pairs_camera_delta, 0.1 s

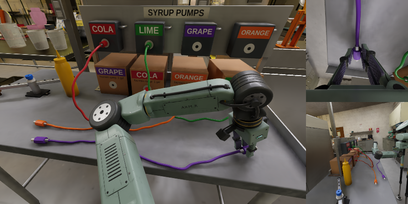R 303 150 456, 37 72 59, -22 -55 80, 24. Camera 429, 0 -82 -57

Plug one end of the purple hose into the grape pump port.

position x=-8 y=-38 z=-9 rotation rx=-2.6 ry=-4.7 rz=-4.3 grip=-24
